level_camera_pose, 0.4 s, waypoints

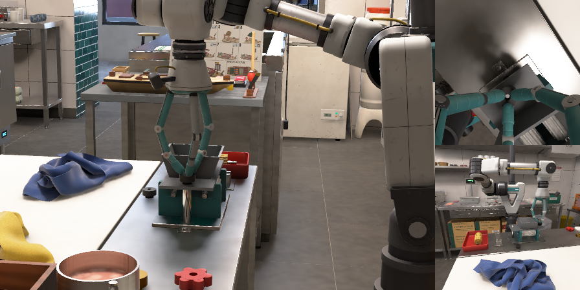R -49 347 1293, -1 100 0, -29 0 96, 10, tips 0 -11 199, 10 6 199, -10 6 199. Base. Camera 1309, 0 23 97, 100 -2 0
R488587573499600500471500596010t500500500i500500500m500500500 B500500500

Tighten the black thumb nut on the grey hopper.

R488589573499600500574500568011t500497501i500499502m500498501
